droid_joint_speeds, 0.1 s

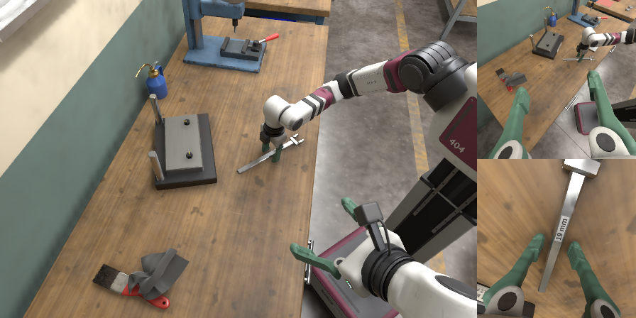R joints -10 45 108 45 -93 8, 297 -452 16, 0 0 -100, -2 100 0, 42. L joints 73 12 54 -107 102 -39, 525 -41 414, -7 -81 -59, -97 -9 23, 100. Torso joints 846. Camera 762 72 900, -32 -51 -80, -84 54 0

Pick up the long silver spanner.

[0.01, 0.00, -0.01, 0.01, 0.00, 0.00, 0.68, 0.00, 0.00, -0.01, 0.00, 0.00, 0.00, 0.00, 0.001]
